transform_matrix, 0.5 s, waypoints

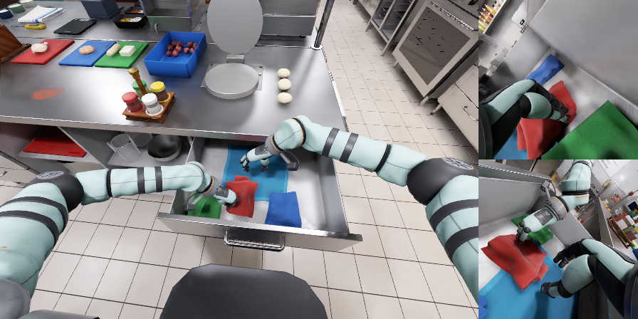R 491 -4 791, -1 0 -100, 0 100 0, 40, tips 13 13 104, 18 65 105, 4 65 105. L 392 77 690, 0 -4 -100, 2 100 -4, 0, tips 10 -32 106, 17 -42 105, 2 -40 106. Base. Head 6 46. Camera 156 8 1325, 57 7 -82, 10 -100 -2
right matrix: -1.000 0.004 -0.006 0.491 0.004 1.000 0.003 -0.004 0.006 0.003 -1.000 0.791; gripper: 0.040; thumb: 0.013 0.013 0.104; index: 0.018 0.065 0.105; middle: 0.004 0.065 0.105
left matrix: -1.000 0.017 0.000 0.392 0.017 0.999 -0.038 0.077 -0.001 -0.038 -0.999 0.690; gripper: 0.000; thumb: 0.010 -0.032 0.106; index: 0.017 -0.042 0.105; middle: 0.002 -0.040 0.106
base: 0.000 0.000 0.000
head: 0.098 0.799

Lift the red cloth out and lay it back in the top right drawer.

right middle: 0.004 0.066 0.105
left matrix: -1.000 0.016 0.001 0.394 0.016 0.999 -0.039 0.072 -0.001 -0.039 -0.999 0.690; gripper: 0.028; thumb: 0.013 -0.019 0.104; index: 0.018 -0.060 0.105; middle: 0.003 -0.059 0.106
head: 0.100 0.799
